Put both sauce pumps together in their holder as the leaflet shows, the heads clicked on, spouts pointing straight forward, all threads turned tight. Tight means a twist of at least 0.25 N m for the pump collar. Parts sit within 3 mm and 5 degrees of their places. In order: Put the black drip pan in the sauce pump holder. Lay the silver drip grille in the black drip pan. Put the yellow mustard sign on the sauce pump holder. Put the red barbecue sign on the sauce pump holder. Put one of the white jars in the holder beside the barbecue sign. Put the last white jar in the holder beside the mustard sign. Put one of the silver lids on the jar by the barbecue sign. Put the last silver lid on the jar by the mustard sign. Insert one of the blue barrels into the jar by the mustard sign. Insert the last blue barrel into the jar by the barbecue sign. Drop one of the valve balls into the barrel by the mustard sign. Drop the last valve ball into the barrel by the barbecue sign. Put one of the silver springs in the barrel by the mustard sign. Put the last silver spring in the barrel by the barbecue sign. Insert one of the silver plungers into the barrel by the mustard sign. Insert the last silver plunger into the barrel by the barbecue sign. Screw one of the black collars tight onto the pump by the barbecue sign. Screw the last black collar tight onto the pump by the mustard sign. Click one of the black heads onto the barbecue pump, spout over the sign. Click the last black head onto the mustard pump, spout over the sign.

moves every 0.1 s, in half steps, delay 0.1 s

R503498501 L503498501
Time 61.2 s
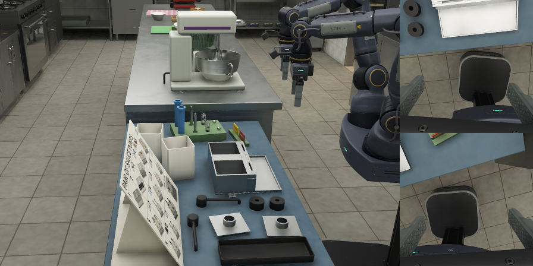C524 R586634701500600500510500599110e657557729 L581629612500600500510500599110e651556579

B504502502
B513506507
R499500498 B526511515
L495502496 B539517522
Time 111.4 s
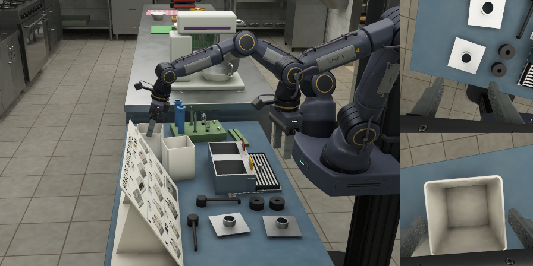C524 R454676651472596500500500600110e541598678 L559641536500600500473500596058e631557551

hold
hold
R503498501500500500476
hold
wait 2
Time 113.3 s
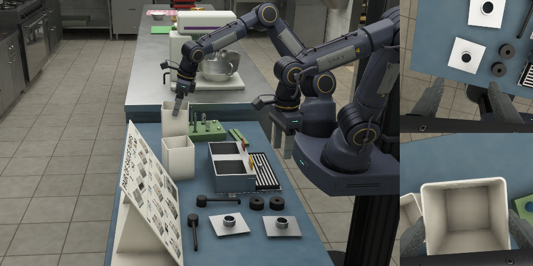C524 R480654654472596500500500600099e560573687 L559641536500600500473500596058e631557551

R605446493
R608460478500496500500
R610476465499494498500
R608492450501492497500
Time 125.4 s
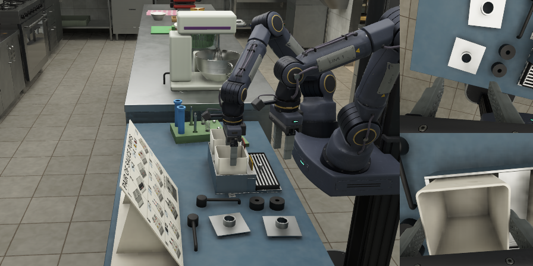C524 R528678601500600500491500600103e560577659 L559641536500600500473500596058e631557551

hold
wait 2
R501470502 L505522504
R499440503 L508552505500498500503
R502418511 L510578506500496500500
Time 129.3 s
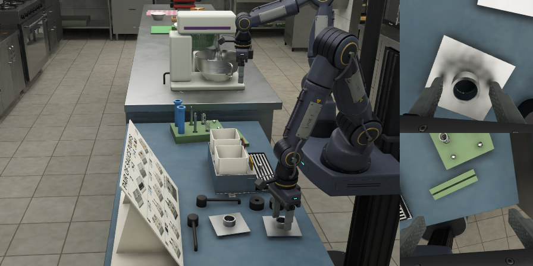C524 R543641711500600500508500600110e617557709 L564702539500600499465501594061e588569544

hold
L503498501500500500463
hold
hold
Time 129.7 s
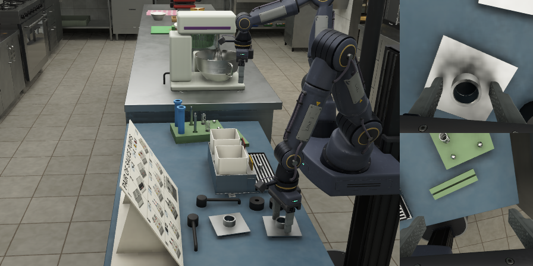C524 R543641711500600500508500600110e617557709 L564703539500600500465500594061e588570543

hold
hold
hold
hold
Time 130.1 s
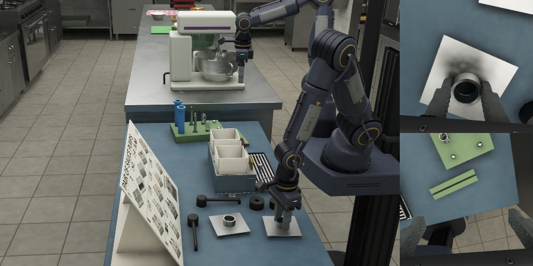C524 R543641711500600500508500600110e617557709 L564703538500600500465500594037e588570543

hold
L500470500
L500440500
L501412502
L504404502
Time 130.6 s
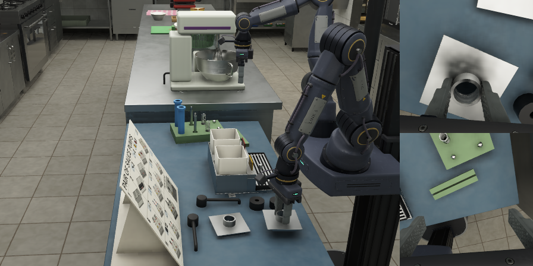C524 R543641711500600500508500600110e617557709 L564695538500600500465500594037e593566545

L499398505
L494398513
L487406533
L480418556
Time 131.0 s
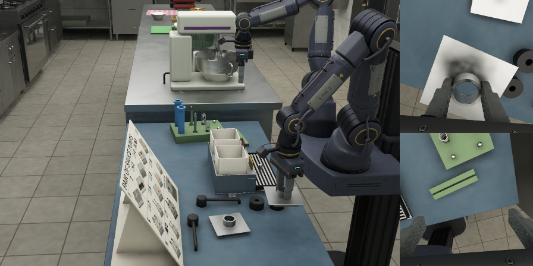C524 R543641711500600500508500600110e617557709 L563674540500600500465500594037e613558549

L471444580500498500500
L462466597
L461486602
L458494606502498499500
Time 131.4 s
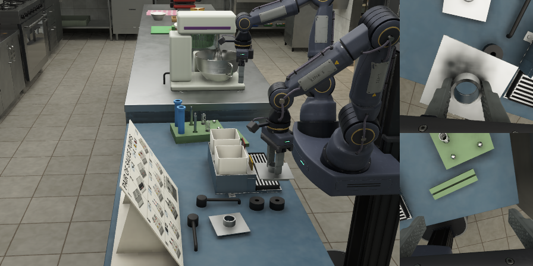C524 R543641711500600500508500600110e617557709 L557664557500600499464501593037e619557551

L458498606
L458500606501498502500
L460500605501498502500
L460498605
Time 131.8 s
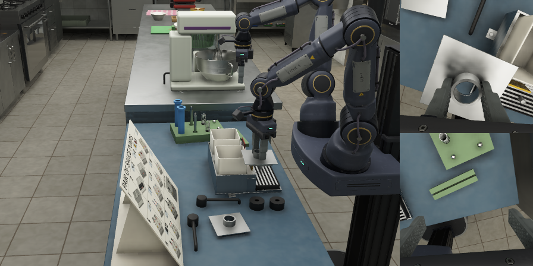C524 R543641711500600500508500600110e617557709 L548664579500600499463501593037e607557556

L459498608501498502500
L460498605501498502500
L460498605
L458498606500498500500
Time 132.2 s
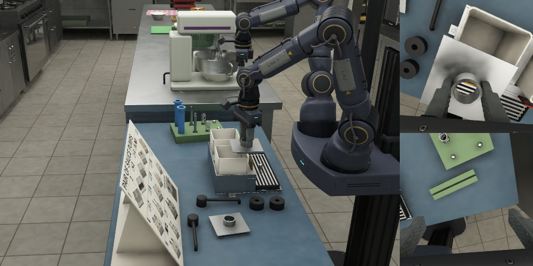C524 R543641711500600500508500600110e617557709 L539664601500600499462501592037e594559566

L460498605
L460498605501498502500
L461498602501498502500
L465498593
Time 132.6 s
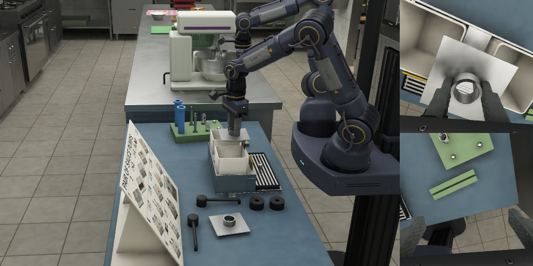C524 R543641711500600500508500600110e617557709 L530664623500600499460501592037e582563579

L470498578
L478498557501498502500
L490498529
hold
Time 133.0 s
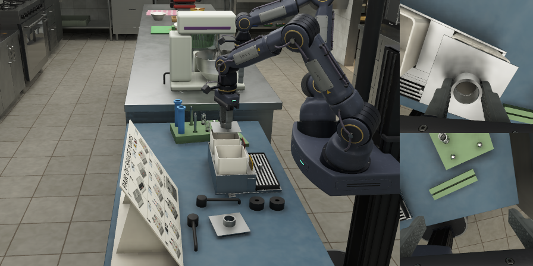C524 R543641711500600500508500600110e617557709 L525664639500600499459501591037e575569591

hold
hold
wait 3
L501496495
hold
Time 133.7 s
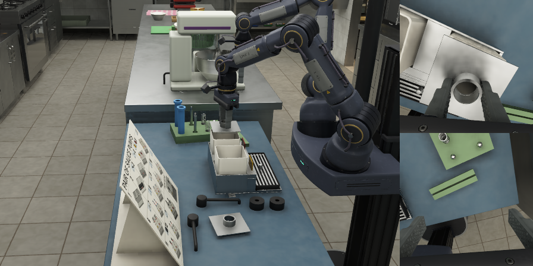C524 R543641711500600500508500600110e617557709 L524664639500600499459501591037e575569592

hold
hold
L503508498
L503520498
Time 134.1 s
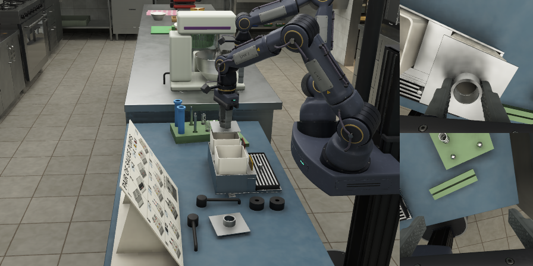C524 R543641711500600500508500600110e617557709 L524664638500600499459501591037e575569591

L503524498
L503520498502500499500
L503518498
L503516498
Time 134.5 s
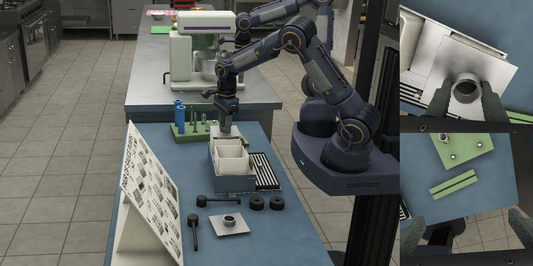C524 R543641711500600500508500600110e617557709 L525669638500600500459500591037e574570592

L502510499
hold
hold
L503500498500500500515
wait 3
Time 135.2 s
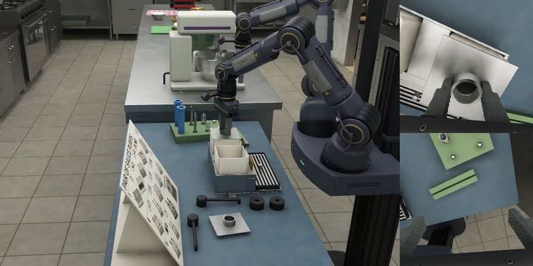C524 R543641711500600500508500600110e617557709 L525671638500600500459500591037e573571593

hold
hold
hold
hold
L502472499
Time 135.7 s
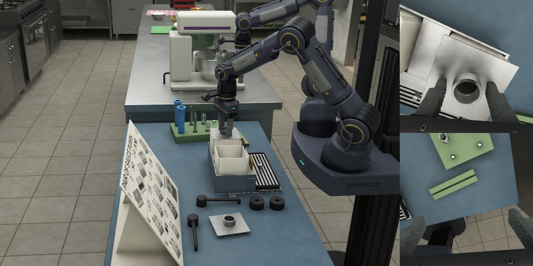C524 R543641711500600500508500600110e617557709 L525672638500600500459500591052e573571593

L500446493
L500436469501502502500
L503450438500502500503
L502474410500502500500
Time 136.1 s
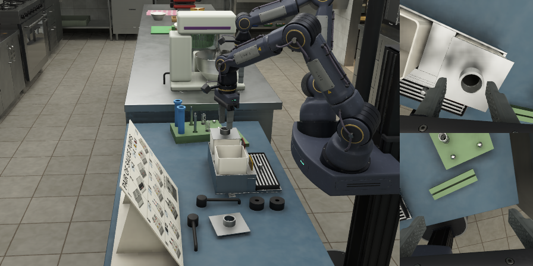C524 R543641711500600500508500600110e617557709 L525662635500600500460500592052e576568589

L502498394
L503510387500502500500
L502512385
L504510389500502500500
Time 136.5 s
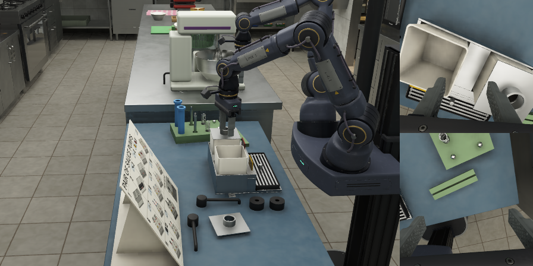C524 R543641711500600500508500600110e617557709 L525661613500600500461500592055e581564577

L503510387500502500503
L503510387
L503512387498502501500
L503512387
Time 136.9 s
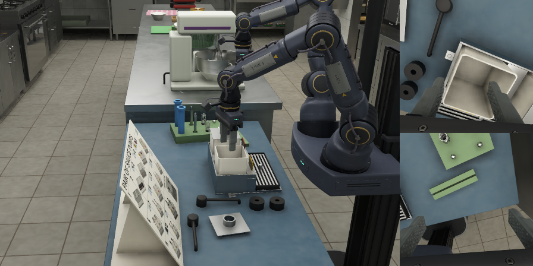C524 R543641711500600500508500600110e617557709 L525664590500600501462499592058e585563566

L502510390500504500500
L503510387
L502510390499502498503
L502514390
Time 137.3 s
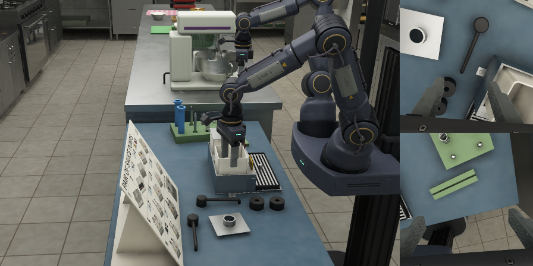C524 R543641711500600500508500600110e617557709 L525666567500600501464499593058e589563557

L502518394498502501504
L503528403
L503542419
L501556443500502500500
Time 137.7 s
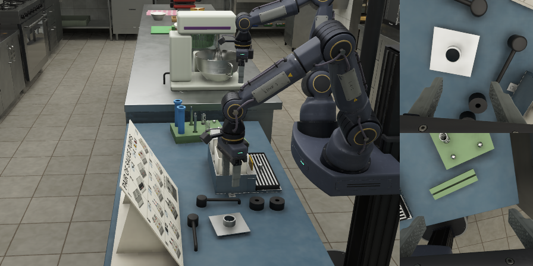C524 R543641711500600500508500600110e617557709 L525671546500600500465500594062e589566550

L502568464
L502572485
L502570496
L502562499
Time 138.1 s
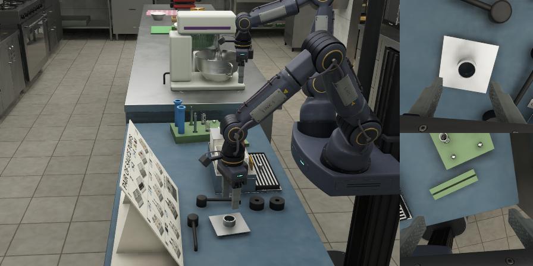C524 R543641711500600500508500600110e617557709 L525686540500600500466500594062e582572546

L503550501
L503528501
hold
hold
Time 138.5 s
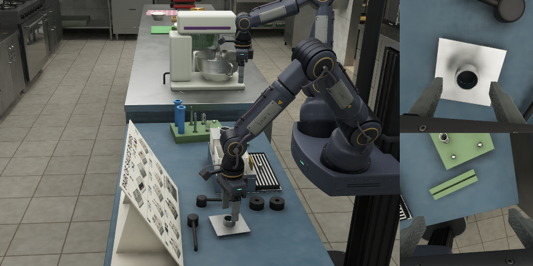C524 R543641711500600500508500600110e617557709 L525695540500600500466500594062e576577545

hold
hold
L501498502
L499498503
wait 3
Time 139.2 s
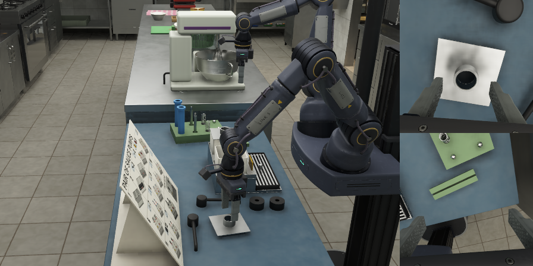C524 R543641711500600500508500600110e617557709 L525694540500600500466500594062e576577545

L502516499
L500532500
L500542500
L500536500
L502522499
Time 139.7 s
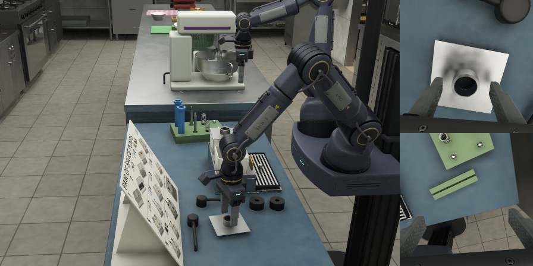C524 R543641711500600500508500600110e617557709 L524700540500600500466500594062e573580545

L503506501
hold
L503498501500500500462
hold
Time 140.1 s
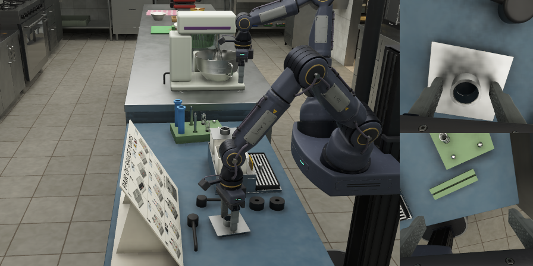C524 R543641711500600500508500600110e617557709 L525703540500600500466500594062e571581545

hold
L500498500
hold
hold
hold
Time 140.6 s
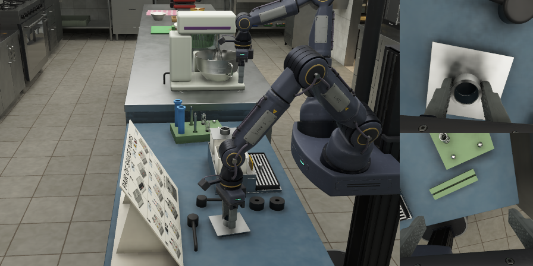C524 R543641711500600500508500600110e617557709 L524703540500600500466500594037e571581545

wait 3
L503470501
L503442501
L501416502
L501404506
